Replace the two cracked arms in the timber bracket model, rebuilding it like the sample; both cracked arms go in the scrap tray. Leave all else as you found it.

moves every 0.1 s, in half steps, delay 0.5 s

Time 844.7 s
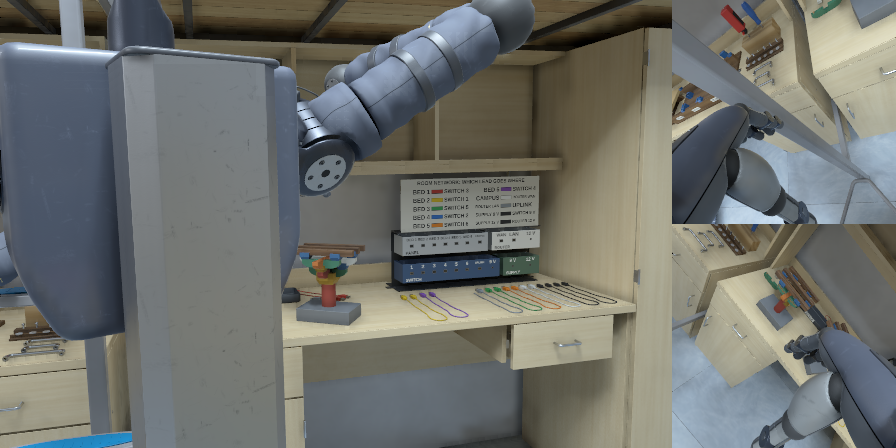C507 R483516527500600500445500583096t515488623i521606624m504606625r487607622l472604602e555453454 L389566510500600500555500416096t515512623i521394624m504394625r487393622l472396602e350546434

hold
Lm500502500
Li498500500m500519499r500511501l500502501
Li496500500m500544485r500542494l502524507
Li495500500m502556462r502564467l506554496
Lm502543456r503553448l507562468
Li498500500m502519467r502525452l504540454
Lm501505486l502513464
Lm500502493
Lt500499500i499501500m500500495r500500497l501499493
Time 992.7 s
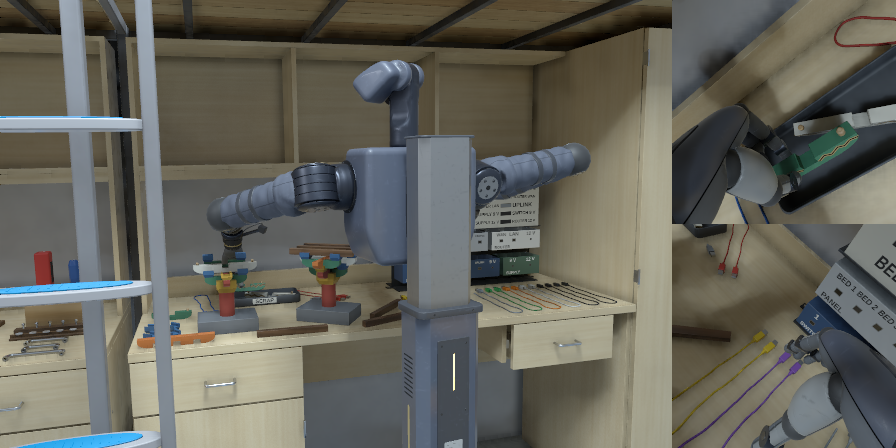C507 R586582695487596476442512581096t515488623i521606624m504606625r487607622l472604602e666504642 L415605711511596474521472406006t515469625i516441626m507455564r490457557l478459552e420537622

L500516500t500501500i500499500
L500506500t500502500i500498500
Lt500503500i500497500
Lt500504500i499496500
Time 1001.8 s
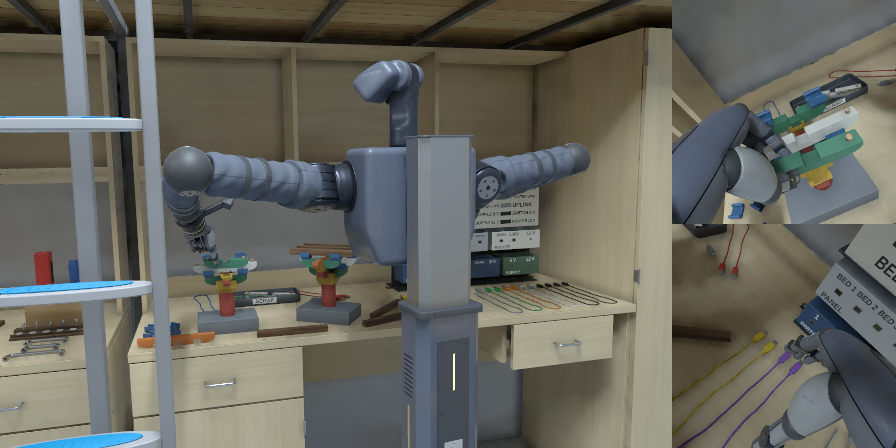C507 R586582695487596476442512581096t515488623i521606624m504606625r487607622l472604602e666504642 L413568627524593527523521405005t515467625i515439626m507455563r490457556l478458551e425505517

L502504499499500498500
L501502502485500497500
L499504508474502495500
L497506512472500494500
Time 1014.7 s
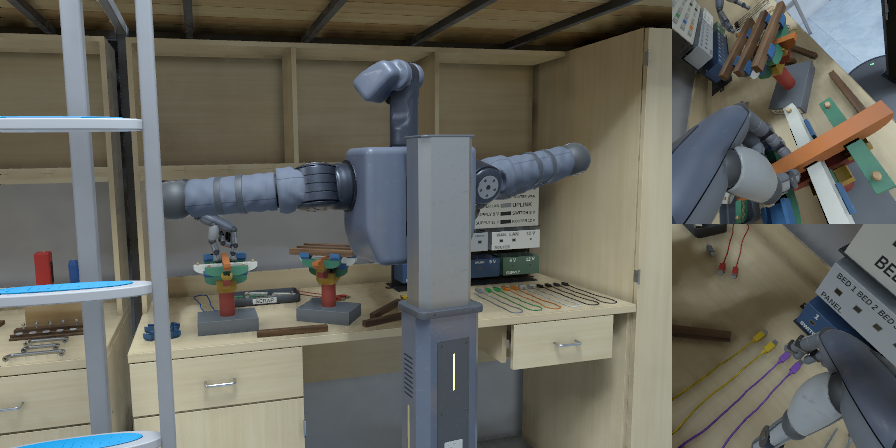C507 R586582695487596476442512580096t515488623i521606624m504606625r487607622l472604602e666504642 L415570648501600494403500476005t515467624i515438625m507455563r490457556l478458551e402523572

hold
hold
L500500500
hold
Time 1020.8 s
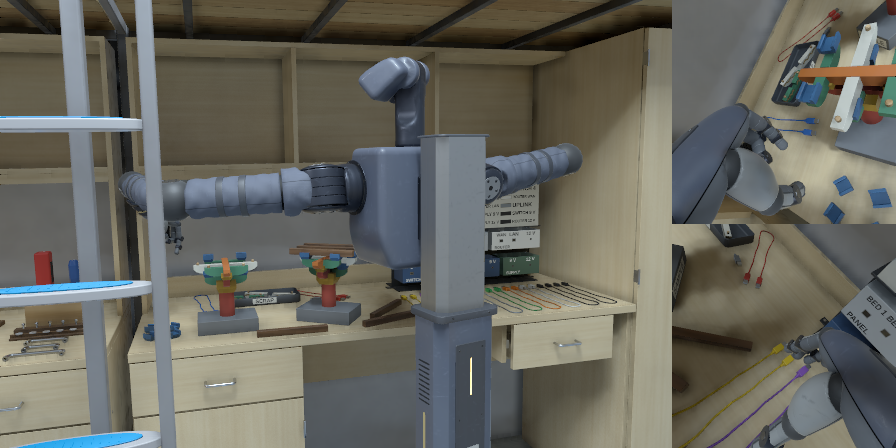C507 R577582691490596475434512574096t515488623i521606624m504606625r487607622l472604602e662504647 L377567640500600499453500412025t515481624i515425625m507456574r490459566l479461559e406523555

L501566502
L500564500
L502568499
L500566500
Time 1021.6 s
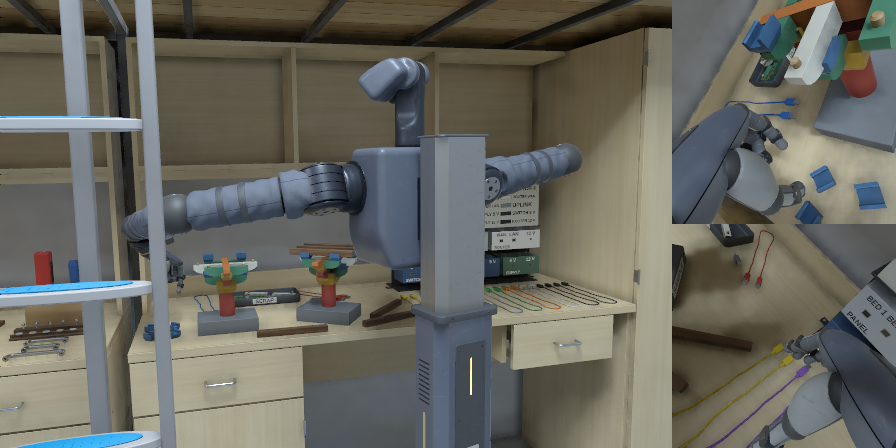C507 R577582691490596475434512574096t515488623i521606624m504606625r487607622l472604602e662504646 L377594640500600500452500412025t515481624i515425625m507456574r490459566l479461559e407530558

hold
hold
hold
hold
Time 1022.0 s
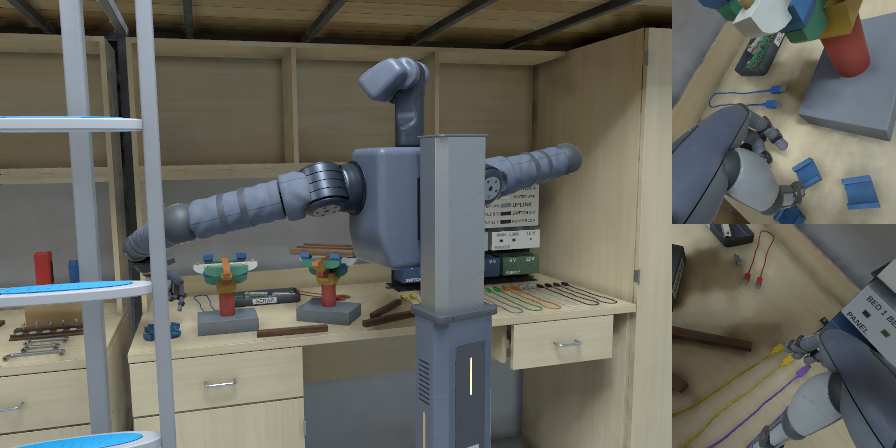C507 R577582691490596475434512574096t515488623i521606624m504606625r487607622l472604602e662504646 L377607640500600500452500412025t515481624i515425625m507456574r490459566l479461559e408536561

hold
L501498502
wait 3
L498508497
L497516495
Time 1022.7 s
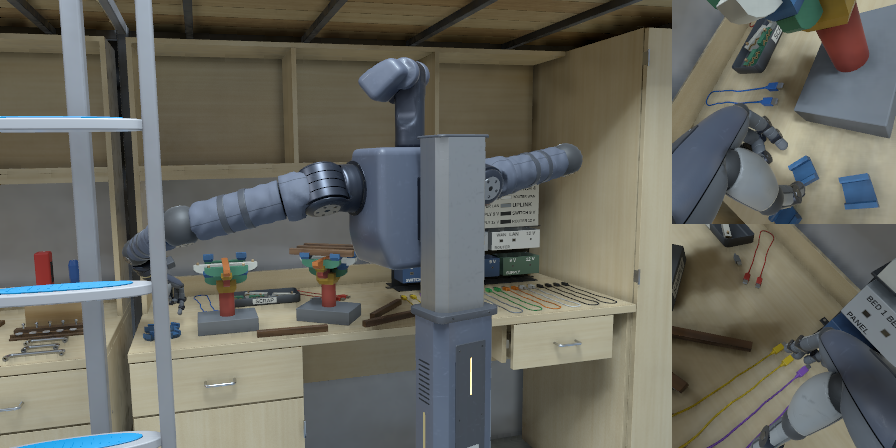C507 R577582691490596475434512574096t515488623i521606624m504606625r487607622l472604602e662504646 L377609640500600500452500412025t515481624i515425625m507456574r490459566l479461559e408537561

L497526495
L497532495t500496500i500504500
L500530496t500495500i500505500
L500520500t500495500
L500510500t500496500i500505500
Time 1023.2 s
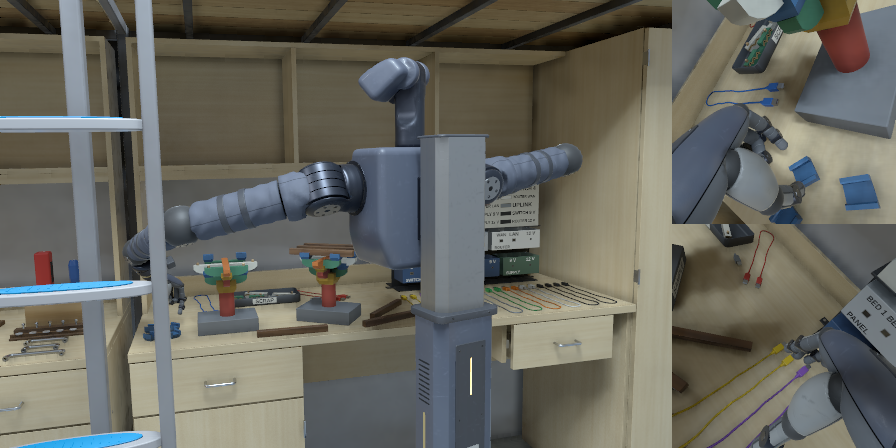C507 R577582691490596475434512574096t515488623i521606624m504606625r487607622l472604602e662504646 L377610640500600500452500412025t515481624i515425625m507456574r490459566l479461559e408538562

Lt500496500i500505500
Lt500496500
Lt499500500i500501500
Lt500496499i500504499m500500499r500500499l500499499
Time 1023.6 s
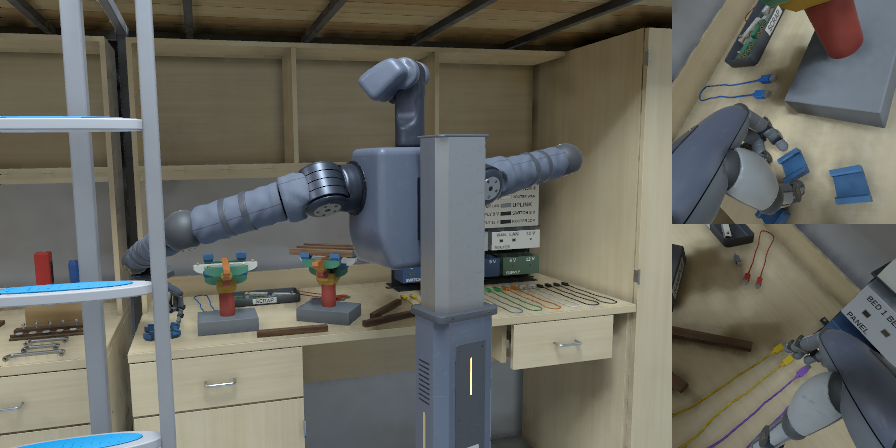C507 R577582691490596475434512574096t515488623i521606624m504606625r487607622l472604602e662504646 L377616639500600500452500412020t515478624i515429625m507456574r490459566l479461559e409540563

Lm500500497r500500497l500499498
L500498500t500495499i500505499
L500490500m500500497r500500497l501500497
L500480500m500500497r500500498l501499498
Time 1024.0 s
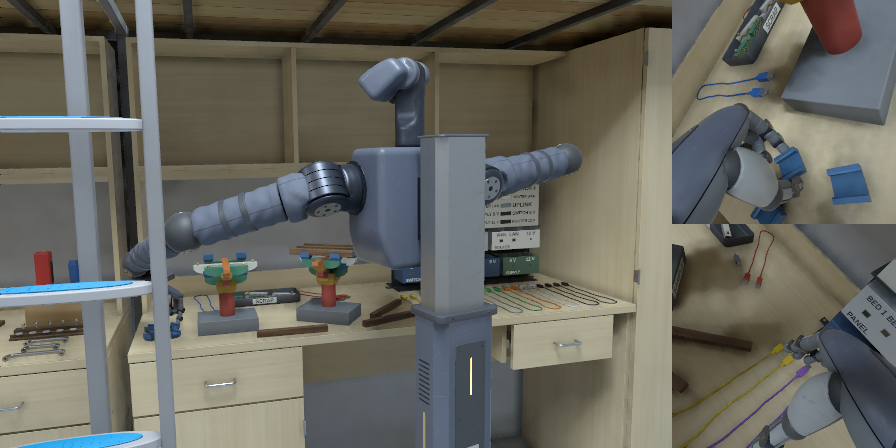C507 R577582691490596475434512574096t515488623i521606624m504606625r487607622l472604602e662504646 L377616639500600500452500412015t515475625i515432626m507456574r490459566l479461559e409541564

L500460500
L502440499e492464479
L502416499
L500400500
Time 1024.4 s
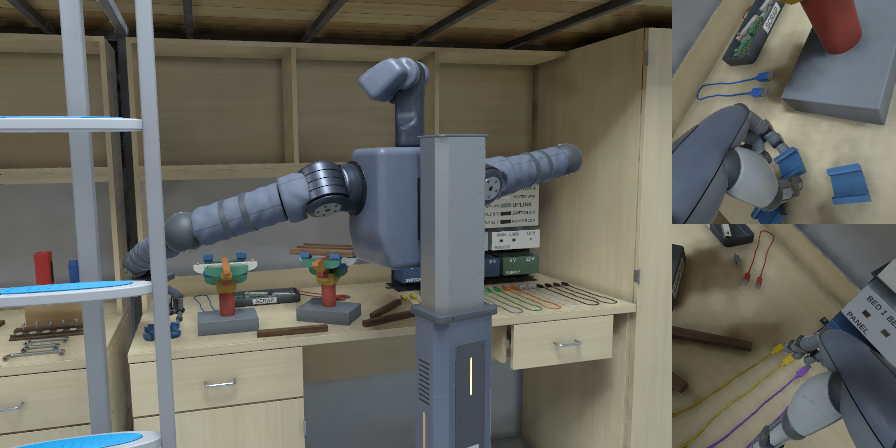C507 R577582691490596475434512574096t515488623i521606624m504606625r487607622l472604602e662504646 L377616639500600500452500412015t515474624i515433625m507456571r490459563l478460557e409540563

L500394500
L500392500
L500392500
L500392500
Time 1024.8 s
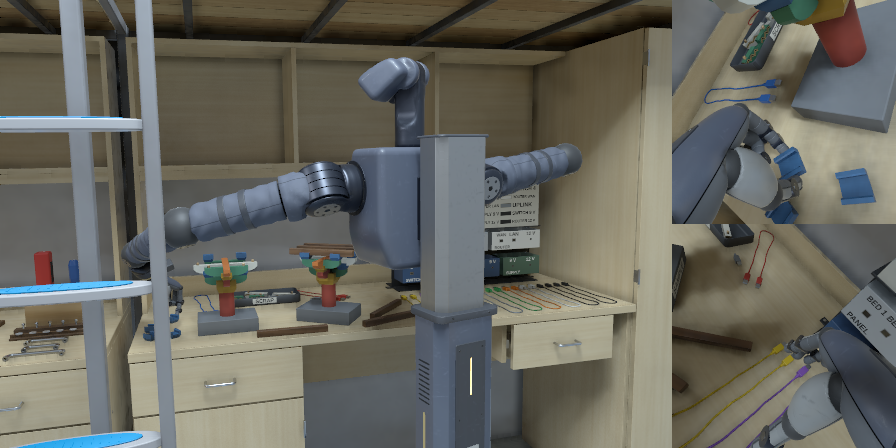C507 R577582691490596475434512574096t515488623i521606624m504606625r487607622l472604602e662504647 L377606639500600500452500412015t515474624i515433625m507456569r490459562l479460556e408534559

L503394498502498499500
L511400498502496499500e499468487
L533424496500488500500
L557452493500478500500
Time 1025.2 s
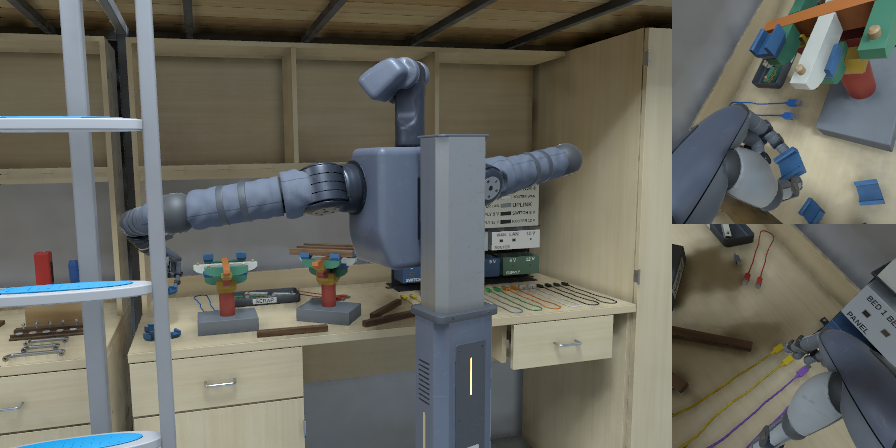C507 R577582691490596475434512574096t515488623i521606624m504606625r487607622l472604602e662504647 L377583639500600500453500412015t515474624i515433625m507456569r490459562l479460555e407526555

L579478491500470500500
L592492489500466500500
L599500488499462498500
L600500490501462497500
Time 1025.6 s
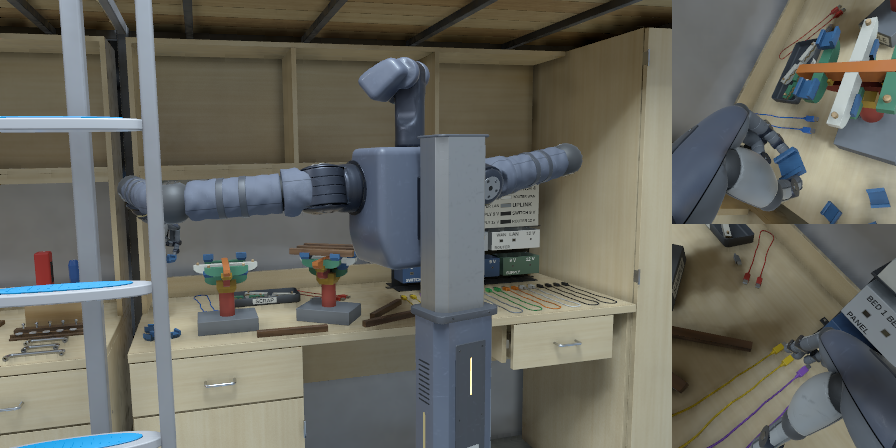C507 R577582691490596475434512574096t515488623i521606624m504606625r487607622l472604602e662504647 L378561639500600501455501411015t515474624i515433625m507456569r490459561l479460555e406520551

L600500490501462497500
L600500490501462497500
L598500491499464498500
L593502491499466498500
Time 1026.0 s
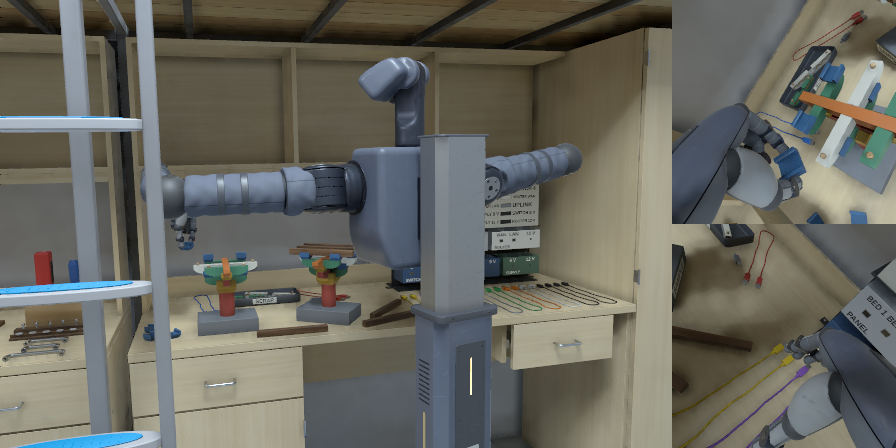C507 R577582691490596475434512574096t515488623i521606624m504606625r487607622l472604602e662504647 L393557637499600500473500404015t515474624i515433625m507456569r490459561l479460555e408519540

L575512491501472497500
L551524494501480497500
L527528497499488498500
L512524500
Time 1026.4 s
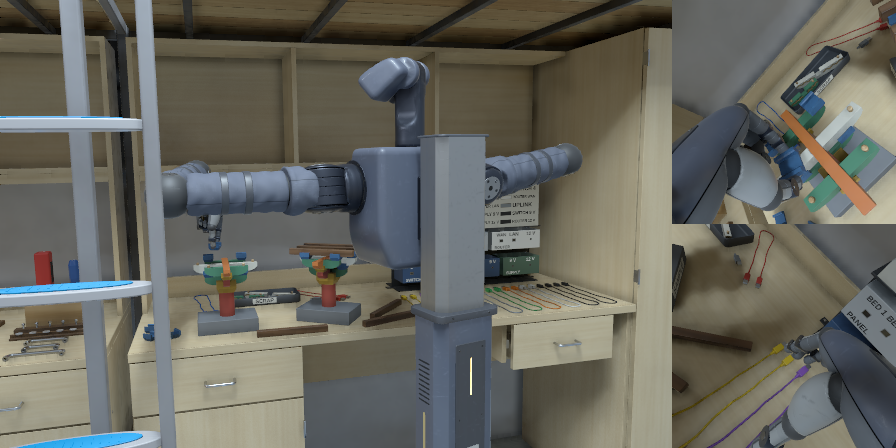C507 R577582691490596475434512574096t515488623i521606624m504606625r487607622l472604602e662504647 L417557634500600500504500400015t515474624i515433625m507456569r490459561l479460555e411517531

L503514501
hold
hold
L499508498
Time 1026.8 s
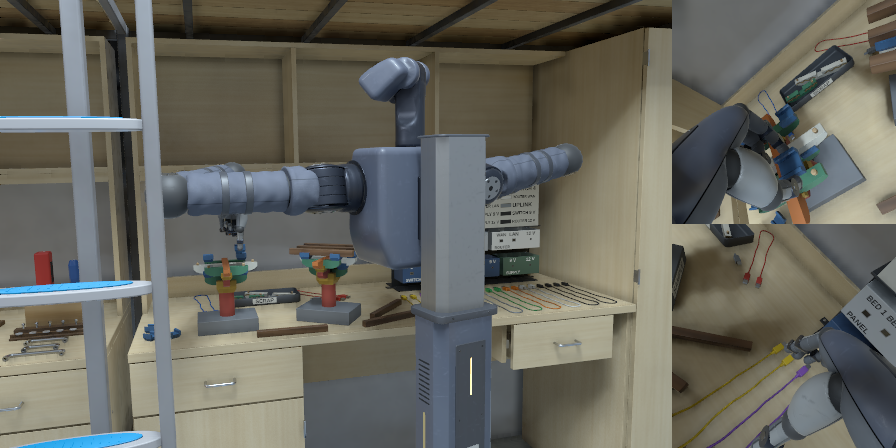C507 R577582691490596475434512574096t515488623i521606624m504606625r487607622l472604602e662504647 L431560633500600500522500402015t515474624i515433625m507456569r490459561l479460555e411518532

L496516498500502500500
L498520497
L499518498
L500516500503500501500
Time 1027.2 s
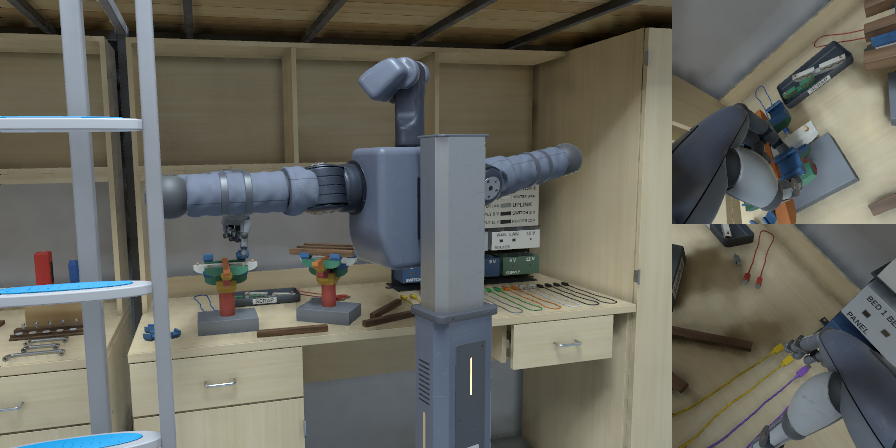C507 R577582691490596475434512574096t515488623i521606624m504606625r487607622l472604602e662504647 L431563633500600500523500403015t515474624i515433625m507456569r490459561l479460555e411518532

L500512500
L500508500500500500500
hold
L500500500
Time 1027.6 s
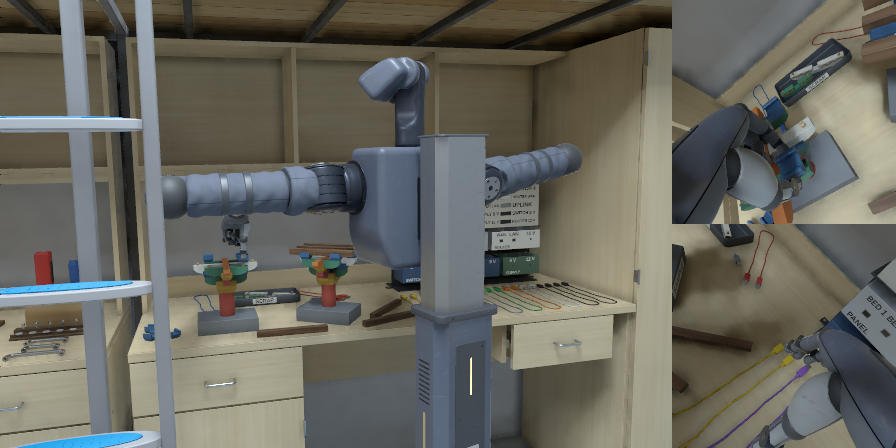C507 R577582691490596475434512574096t515488623i521606624m504606625r487607622l472604602e662504647 L431567632501600500522500402015t515474624i515433625m507456569r490459561l479460555e411518531

hold
Lt501496499i501504499r500500499
Lt500499500i500501500
Lt500501500i500499500r500500501
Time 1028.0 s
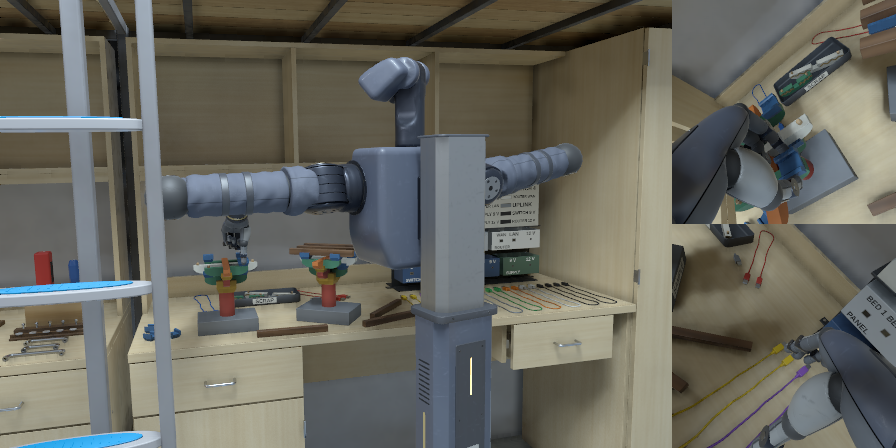C507 R577582691490596475434512574096t515488623i521606624m504606625r487607622l472604602e662504647 L431568632500600501522501402015t515474624i515433625m507456569r490459561l479460555e411519531

Lt500502500i500498500r500500501
Lt500504500i500496500
Lt500503500i500497500
Lm500500502r500500501l500501501
Lm500500504r500500502l500501502
Lt500503500i500497500l500501503
L500492500r500500502l500500502
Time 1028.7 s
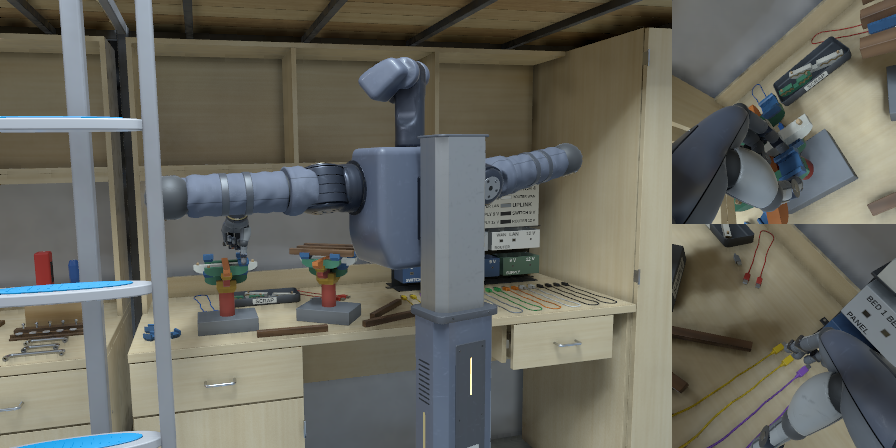C507 R577582691490596475434512574096t515488623i521606624m504606625r487607622l472604602e662504647 L431568632500600501522501402018t515476624i515431625m507456569r490459562l479460556e411519531

L500480500m500500502r500500502l500500502
L500468500
L500460500
L496462500
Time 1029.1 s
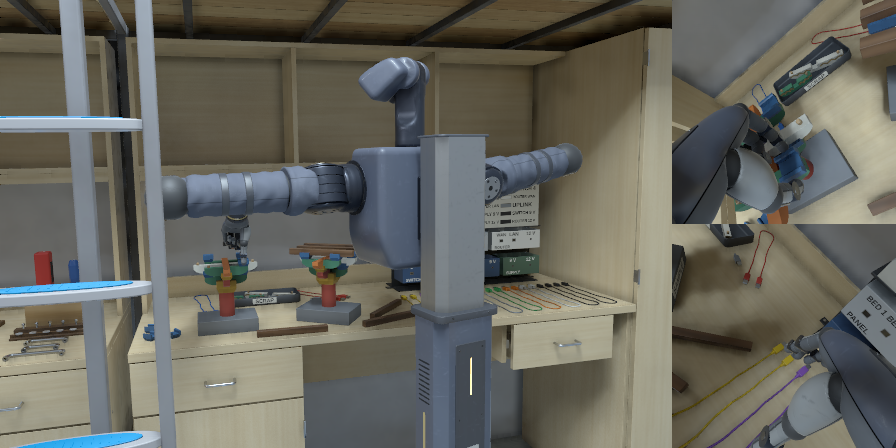C507 R577582691490596475434512574096t515488623i521606624m504606625r487607622l472604602e662504647 L431568632500600501522501402021t515478624i515428626m507456571r490459563l479460557e411519531

L487468501500502500500
L462482503500504500500
L437494504500508500500r500501501
L413500505500510500500
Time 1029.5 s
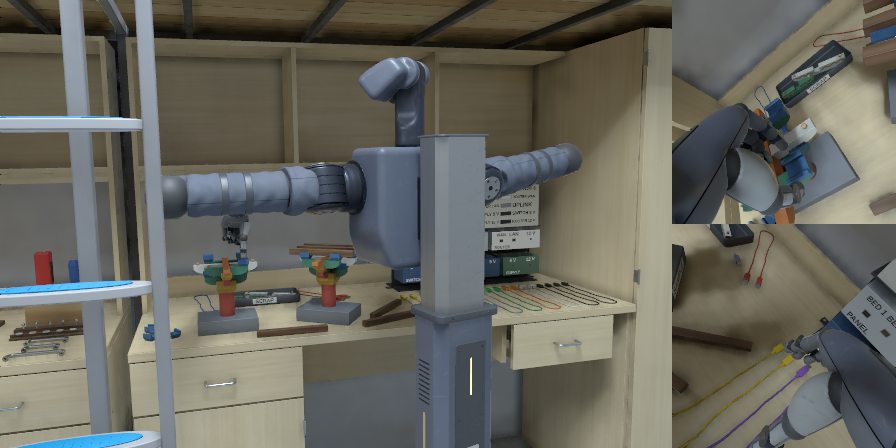C507 R577582691490596475434512574096t515488623i521606624m504606625r487607622l472604602e662504647 L431562632500600501522501403025t515481624i515426626m507456574r490459565l479461559e411518531

L397500505500512500500
L388500506500514500500
L388500509500514500500
L388502509501514502500
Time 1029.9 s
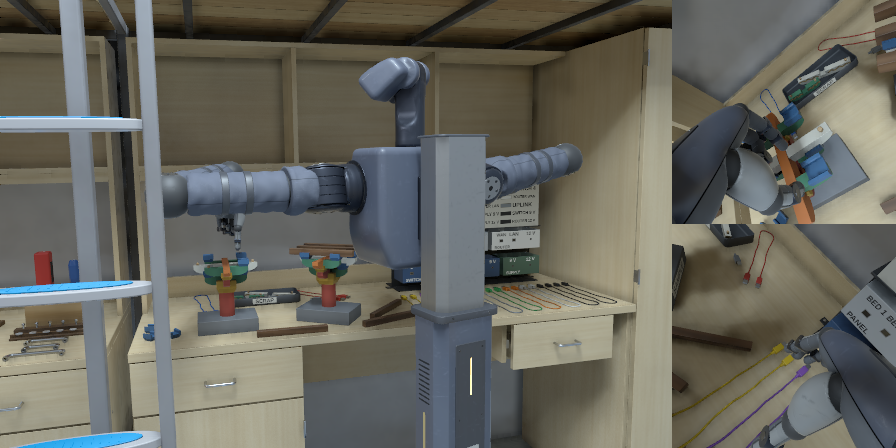C507 R577582691490596475434512574096t515488623i521606624m504606625r487607622l472604602e662504647 L423558633500600501519501402025t515481624i515426626m507456574r491459566l479461559e411517530

L391502507499514503500e486502535
L403504504499512503500e487502536
L421512505501510502500e490504532
L443538503501506502500e493508526
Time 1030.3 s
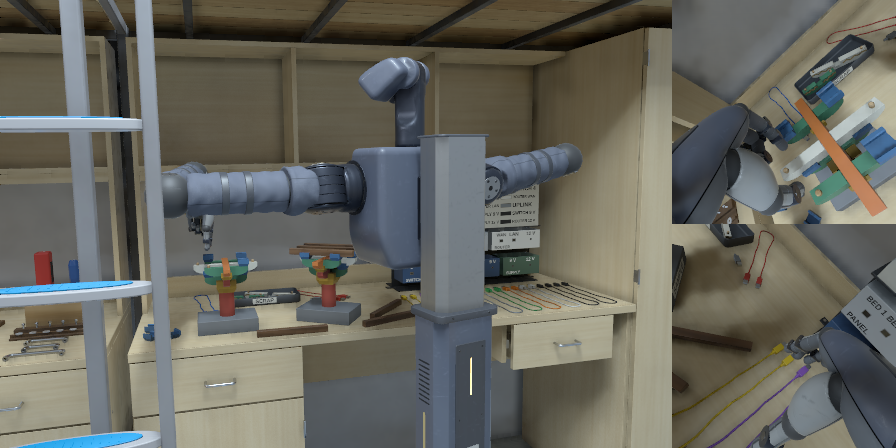C507 R577582691490596475434512574096t515488623i521606624m504606625r487607622l472604602e662504647 L400558634501600500510500400025t515481624i515426626m507456574r491460566l479461559e411518532

L457562503499504503500
L462586503498504501500
L460600504500504500500
L459606502500504500500
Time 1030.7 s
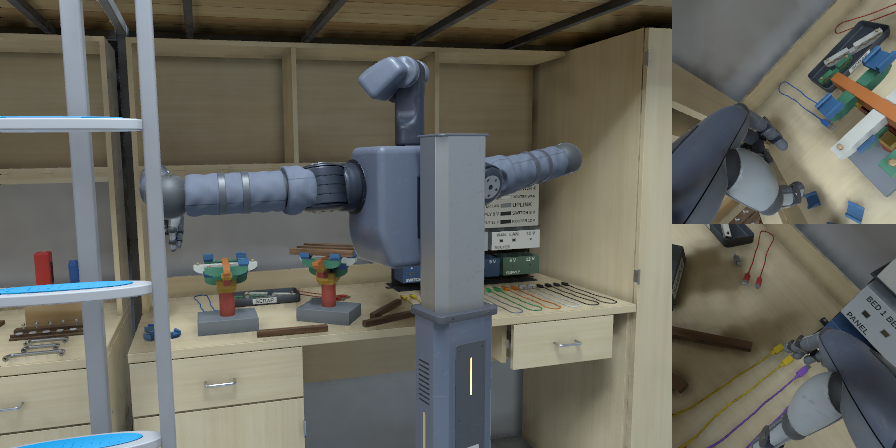C507 R577583691490596475434512574096t515488623i521606624m504606625r487607622l472604602e662504647 L380560636501600500500500400025t515481624i515426626m507456574r491460566l479461559e408519539

L459604502501504502500
L468594501501504502500
L477584500
L487574501501502502500e502526529
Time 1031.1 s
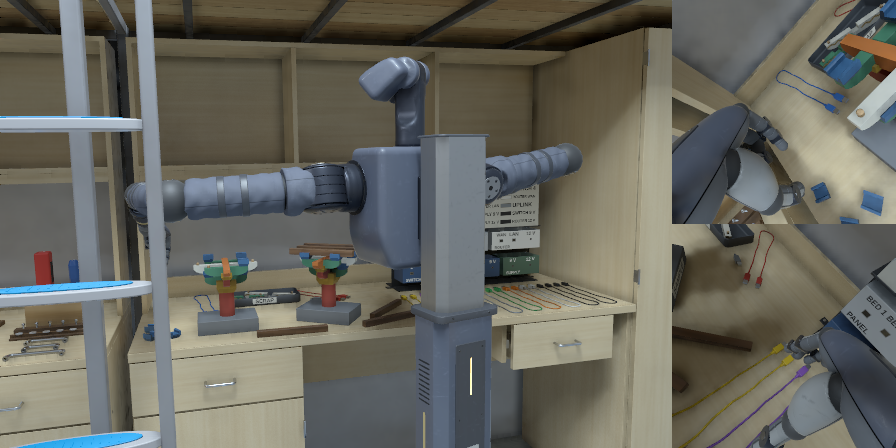C507 R577582691490596475434512574096t515488623i521606624m504606625r487607622l472604602e662504647 L371576637501600500497500400025t515481624i515426626m507456574r491460566l479461559e407523545

L494566501
L498548501
L500530500498500501500
L502514499
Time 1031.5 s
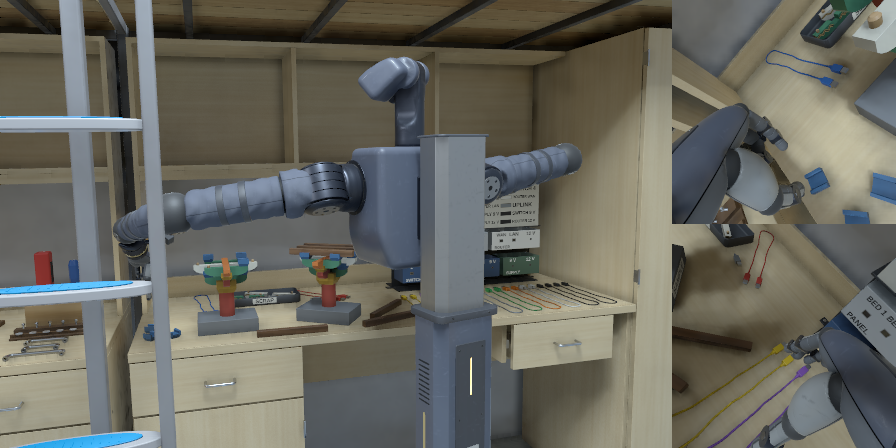C507 R577582691490596475434512574096t515488623i521606624m504606625r487607622l472604602e662504647 L364595637501600500494500400025t515481624i515426626m507456574r491460566l479461559e407529551

hold
hold
hold
L497506499
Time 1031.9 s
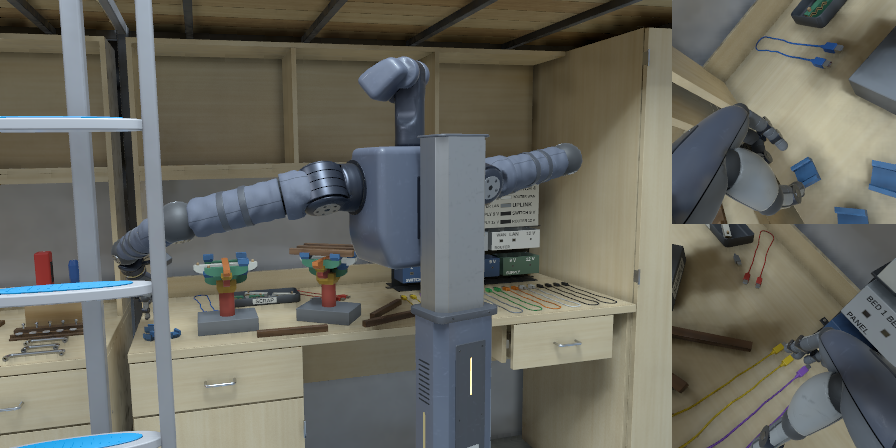C507 R577582691490596475434512574096t515488623i521606624m504606625r487607622l472604602e662504647 L363608637500600500494500400025t515481624i515426626m507456574r491460566l479461559e408535557

L496514498
L498526497
L499532498t500495500i500505500
L499528498i500506500
L499520498t500495500
